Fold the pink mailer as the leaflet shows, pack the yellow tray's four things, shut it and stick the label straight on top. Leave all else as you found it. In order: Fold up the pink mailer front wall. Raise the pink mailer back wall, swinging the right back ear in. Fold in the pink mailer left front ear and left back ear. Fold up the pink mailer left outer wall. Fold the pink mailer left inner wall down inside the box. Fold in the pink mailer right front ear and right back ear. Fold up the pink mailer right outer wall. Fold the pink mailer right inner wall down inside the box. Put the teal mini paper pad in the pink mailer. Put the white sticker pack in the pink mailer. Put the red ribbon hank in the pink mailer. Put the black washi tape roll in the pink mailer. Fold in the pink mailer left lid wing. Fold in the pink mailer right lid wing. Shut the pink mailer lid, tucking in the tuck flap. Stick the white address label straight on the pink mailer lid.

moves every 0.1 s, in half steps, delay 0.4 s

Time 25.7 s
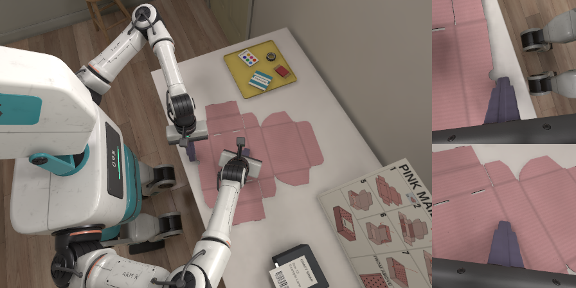C568 R521714328522580556594498466000e484627227 L469714321500596473402495482000e443637408

hold
L515506505
L524506504
L530506506
L528506506
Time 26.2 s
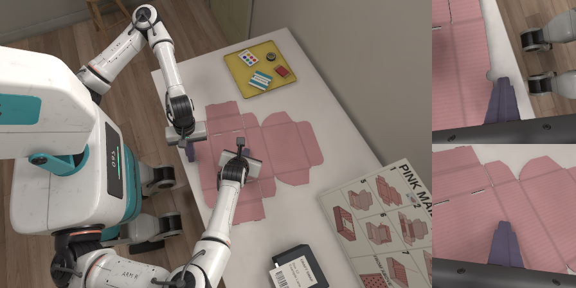C568 R521714328522580556594498466000e484627227 L469715321499596473402494482000e443638408

L524506504
hold
hold
L524504506
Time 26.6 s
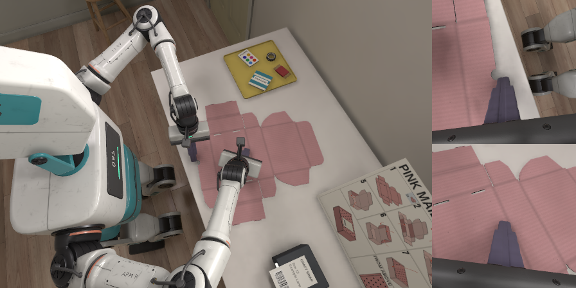C568 R521714328522580556594498466000e484628227 L471715321498596473402493482000e444639408

L524500504
L524490504502498486500
L523480503503500477500
L525474502505500469500e484462502
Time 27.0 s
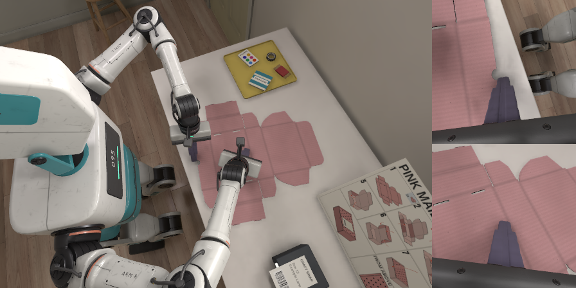C568 R521714328523580556594497466000e484628227 L471715322497596473402492483000e444639408

L528474501505498463500
L534470502506498461500
L541468505505500463500
L560464513500502470500
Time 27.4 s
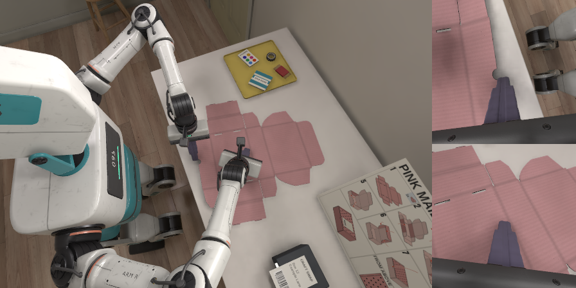C568 R521714328523580556594497466000e484627227 L473712322509597476402505483000e442635408

L572464520496502479540
L553482519497500488540
L524496510498500495540
L511498505501500498540
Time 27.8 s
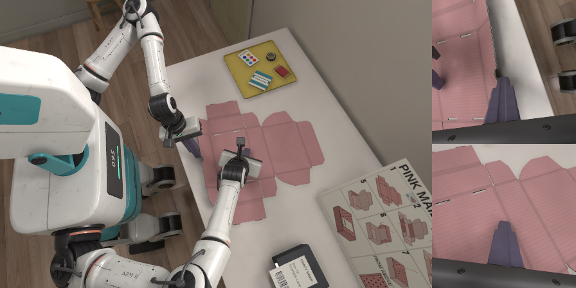C568 R521714328523579556594497466000e484627227 L479705323532592478406529483000e438629409

L508498506501500498540
L507498503501500498540
L505502502500500500540
L504502502500500500522
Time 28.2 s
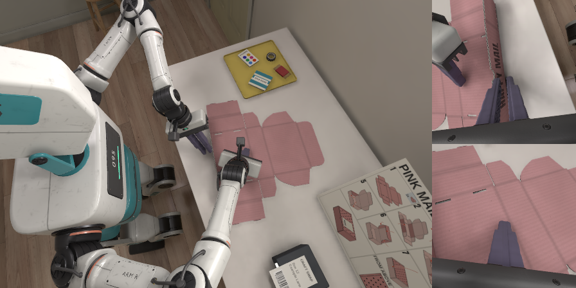C568 R521714328522580556594498466000e484627227 L485703325536590477407533483033e437630411

hold
hold
L505504502
L515510511494502504500
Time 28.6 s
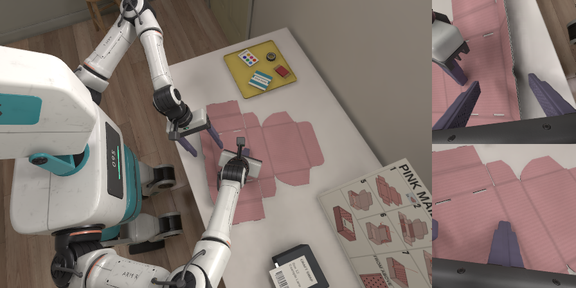C568 R521714328522580556594498466000e484627227 L486702325537590477407534483094e437630411

L529518519488502508500
L547520527489502519500
L560520526491500531500
L553530519491500535500
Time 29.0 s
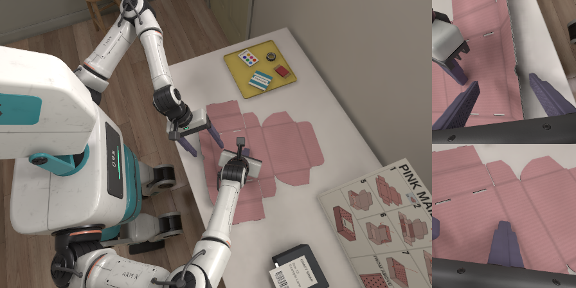C568 R521714328522580556594498466000e484628227 L487703326536590475407533483094e436632412

L537542514495500533500e537526475
L521544511498500521500e526518481
L510540507499500508500
L505540504501500503500
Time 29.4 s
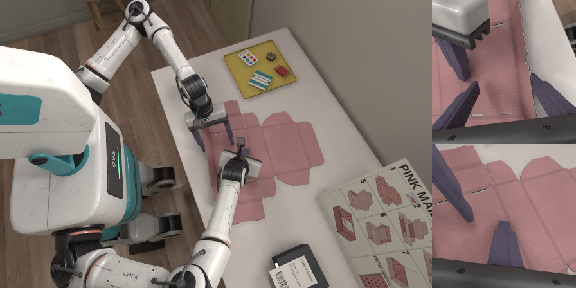C568 R521714328522580556594498466000e484627227 L497707331517593467402511482095e440639412

L503536503501498503500
L503534503
hold
hold
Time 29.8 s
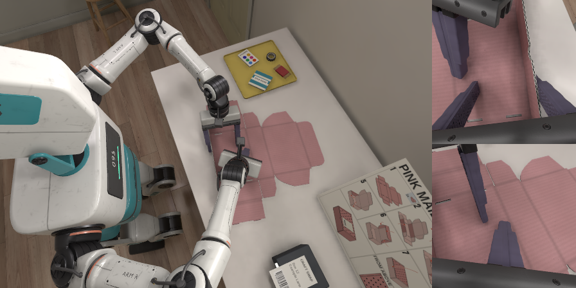C568 R521714328522580556594498466000e484628227 L500715332507594466402501483094e444642409

R499496482
R512458464492506509500
R535444441491530511500
R540470419484554517500
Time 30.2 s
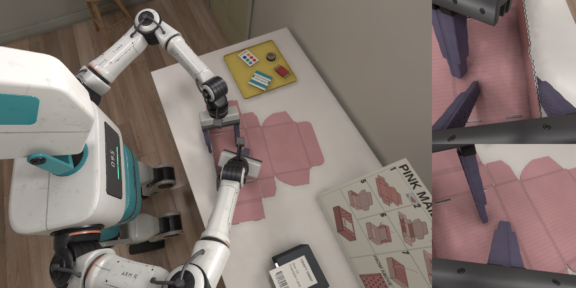C568 R521714328523579556594497466000e484628227 L500715332509594466402503482093e443643409

R541492407481566518500e477456497
R543496401482570516500e488480493
R542498398482570516500e498498490
R541500400481568518500e501502498
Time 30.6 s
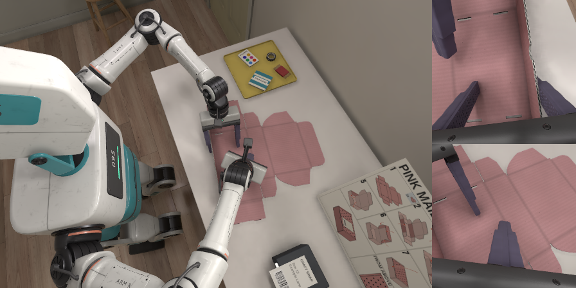C568 R525706318525584548588501452000e482624222 L500715332509594466402503482094e443643410

R539500401479568517500e506508507
R536498409480564515500e509512510
R522500444489540510500
R508504482497514503500
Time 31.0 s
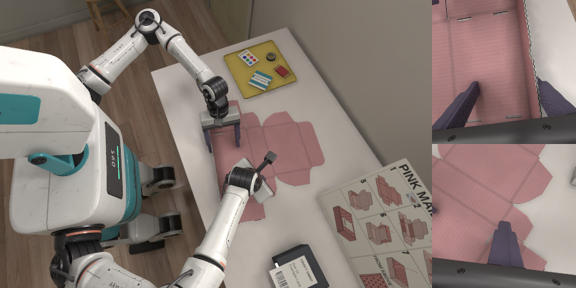C568 R533705296531593520551502414000e479619220 L500715332509594466402503482094e443642410

hold
hold
hold
hold
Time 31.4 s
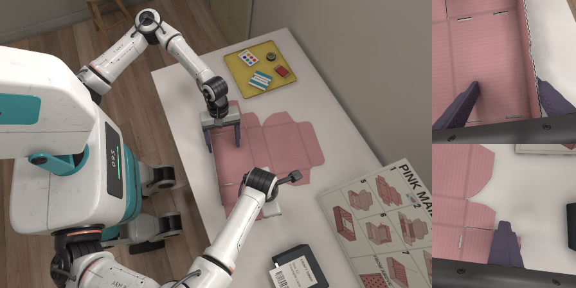C568 R538704280526597500516496401000e480621221 L500715332509594466402503482094e443642410

R505506502
R507508503
R507508503
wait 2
R504524500499500502500
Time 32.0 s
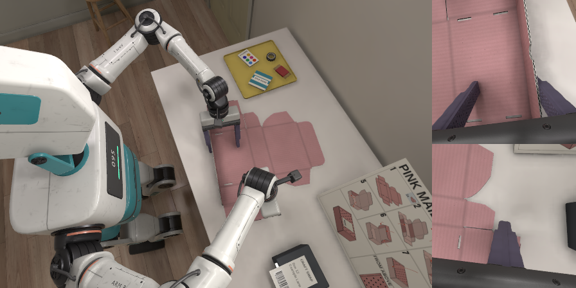C568 R539704281527596500516495401000e480620221 L500715332509594466402503482094e443642409

R505546498
R507556499e513530499
R506550501e515536496
R504534500e511526496
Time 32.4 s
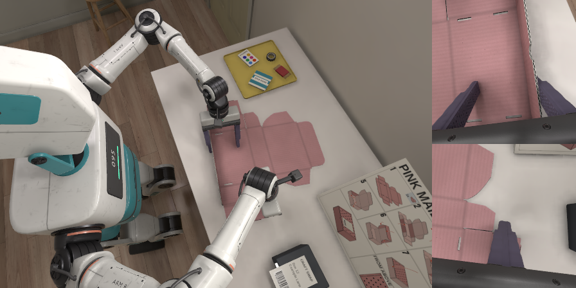C568 R539704281527596500516495401000e480621221 L500715332509594466402503482094e443642409

R503518503e504510500
R500508509e503504503
R501508513
R500508520
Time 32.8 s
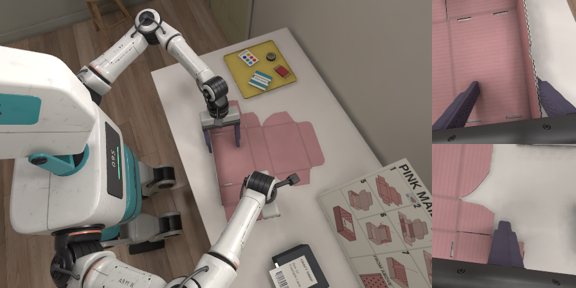C568 R540714281526597499516495401000e483627222 L500715332509594466402503482094e443643410

R499508522
R499508522
R498508519
R499506517
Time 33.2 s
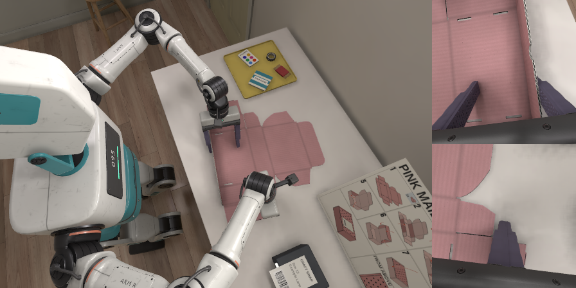C568 R540715281526596499516494401000e484628222 L500715332509594466402503482094e443642409

R499502517
R498492519512498503500
R498480519522498505500
R496472520533498505500
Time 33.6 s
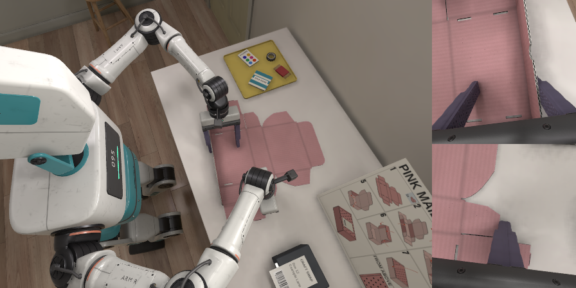C568 R539715283526596498516493401000e484628224 L500715332509594466402503482094e443642409

R494472524538498508500
R493472532540498509500
R492472542538500508500
R493470571535498511500
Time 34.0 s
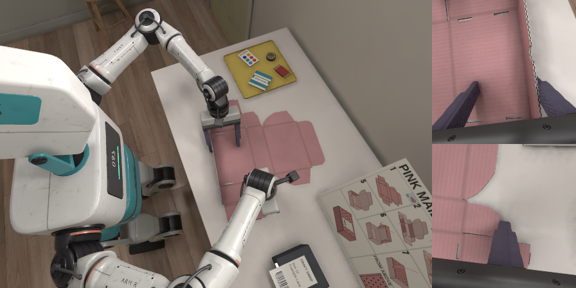C568 R540712284525597507516503401000e483629217 L500715333509594466402503481094e443642410

R497474586529496513540
R503480558516498507540
R502494520505500502540
R503500503502500501540
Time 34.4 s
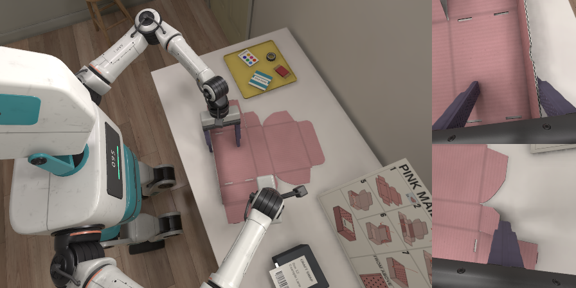C568 R538705291520592533515530406000e482633210 L500715333509594466402503481094e443642409

R503502499502500501540
R503502499502500501540
R502504501499500502524
hold
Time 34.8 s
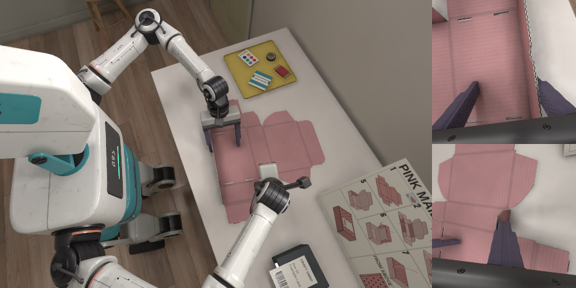C568 R538702301516589542515540410017e483634212 L500715333509594466402503481094e443642409

R504506502497500501460
R510512507485500500460
R518520514470498498460
R521528518464498497460
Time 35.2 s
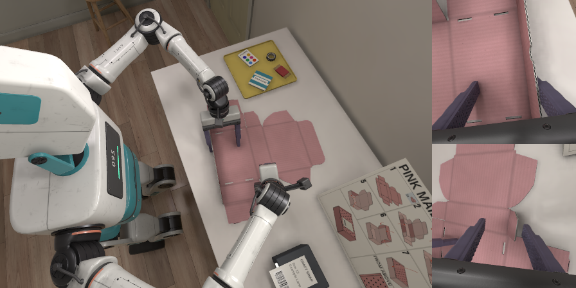C568 R538701301515589543515541410070e483635212 L500715333509594466402503481094e443642409

R521536511463500499471
R518540508463500499500
R517540505466500498500
R512526503479500498500
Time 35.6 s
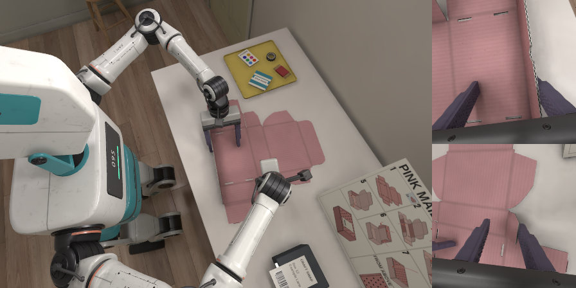C568 R539703302515593532516530406042e485633220 L500715333509594466402503481094e443642409

R506510501492500499500
hold
hold
hold
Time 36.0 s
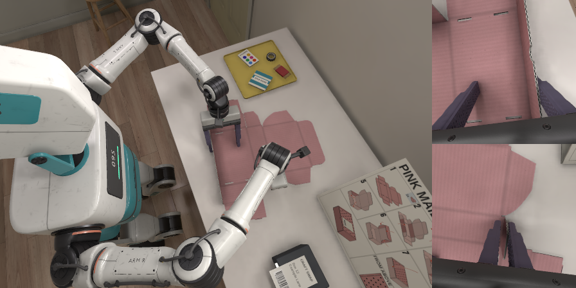C568 R543711304516599506516503401014e487634241 L500715333509594466402503481094e443642409

hold
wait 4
R502502501500500500497
hold
hold
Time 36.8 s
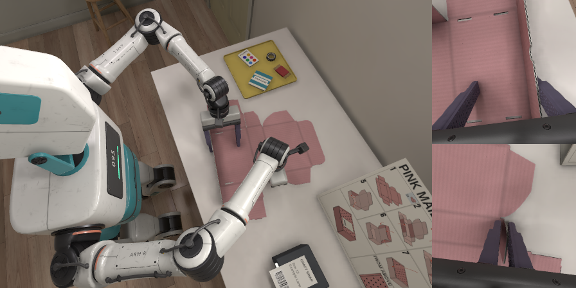C568 R543712304517599502516500401014e487634244 L500715333509594466402503481094e443642409

R503504499499500502497
hold
R502504501500500500497
hold
hold
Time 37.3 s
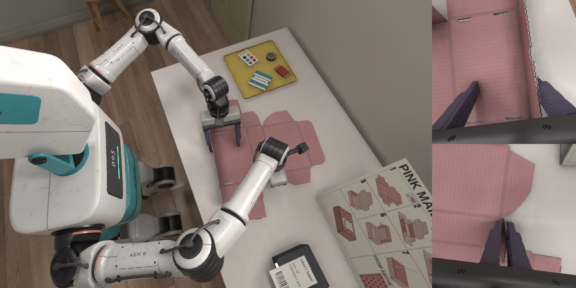C568 R543711304517599502516500401005e487634244 L500715333509594466402503481094e443642409

R503500499502500490500e494478489
R501492503505500469500
R498484504507500453506
R492482503509500445500
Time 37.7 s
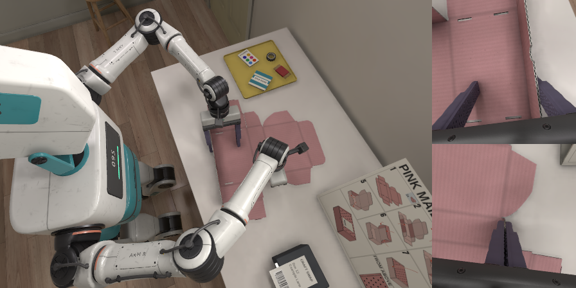C568 R543711304517598503516500401002e487634243 L501715333509594466402503481094e443642409

R485480500510500441500e466436483
R479482498510500441500e474454500
R476486496510498443500e493486510
R468488499508498456500e512518503
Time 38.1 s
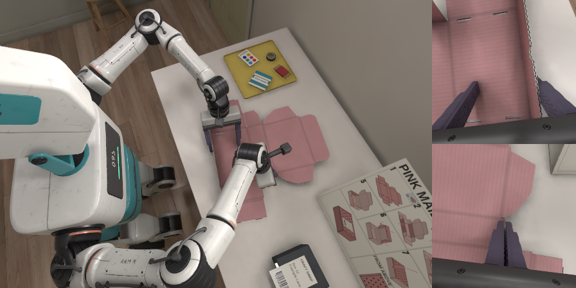C568 R542708304543590506516499401002e484624237 L501715333509594466402503481095e443643409

R459494499506498476500e512524497
R452504501504498491500e506512501
R448514504501496498506
R454518506499494502500
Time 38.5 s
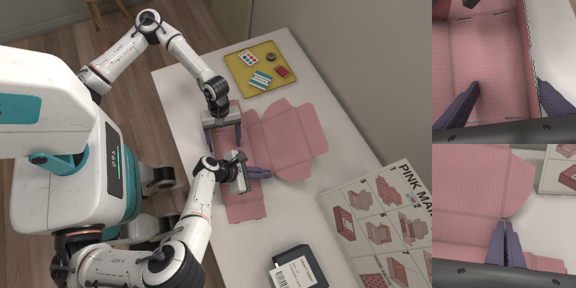C568 R537704303580558513516500401003e480617237 L501715333509594466402503482094e443642409

R471520507
hold
hold
hold
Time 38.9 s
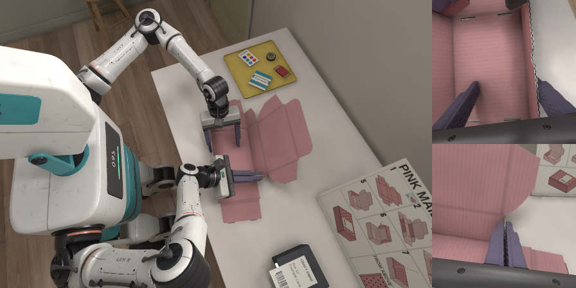C568 R529704301586550513514501401003e481619238 L500715333509594466402503482094e443642410

hold
hold
R483524508498502504500
R473536506499508502500
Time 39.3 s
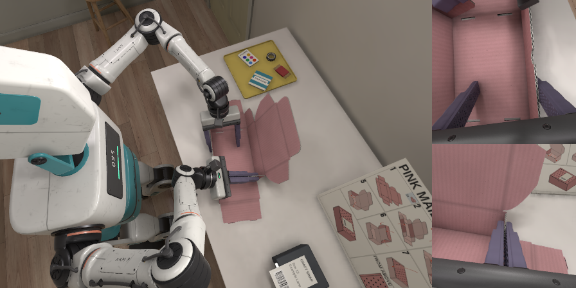C568 R527704301585551513515501401003e481619238 L500715333509594466402503482094e443642409

R476550505499506506500
R487560505e512528518
R498564505
R504562506
R505550504
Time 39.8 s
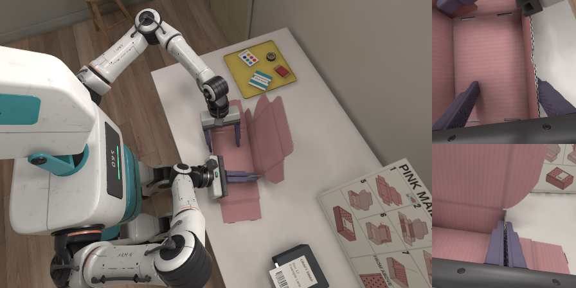C568 R525706301587548509511500401003e482621243 L500715333509594466402503482094e443642409

R507536505499498506500
hold
hold
R507536503498500514500 L495506522499502506534
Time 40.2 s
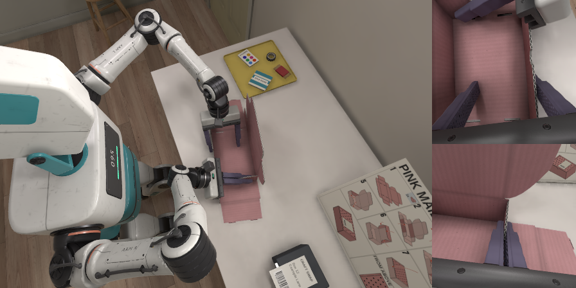C568 R523713301586550509510500401003e484626246 L500715333509594466402503481094e443642409

R507536503498500521500 L496482549495500507500
R506536501496500524500 L495476576487492501500
R504534500496500524500 L491482590478486495500
R504534500498500521500 L490494598476484496500
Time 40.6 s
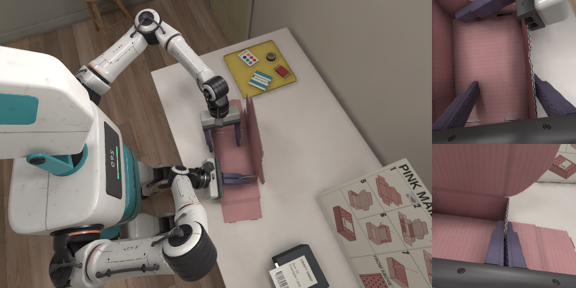C568 R523713301586550510511501401003e484626245 L500715334508594466402502482094e443643410

L490498598474484495500
L490502598475482493500
L495502592476484494500
L519502556486490498500e477506507
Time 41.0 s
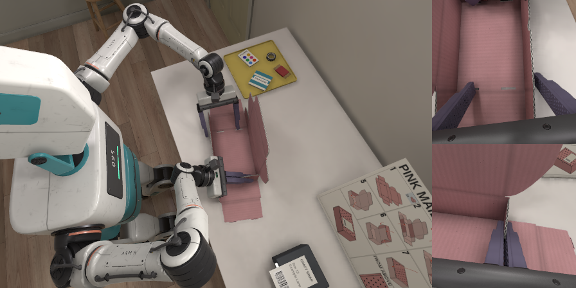C568 R524713301581558509511500401003e483624242 L498710353514588454404501473128e425648424

L546502520
L558502501
L555504498502504501500
L539502486502524501500
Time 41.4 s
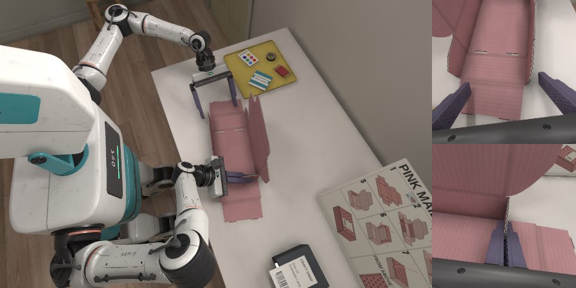C568 R524713301581559509511500401003e483623241 L497710371523578442407500463128e410653430

L516500474500540500467
L490500472496528498500
L475500478495510498460
L481500488495500498460
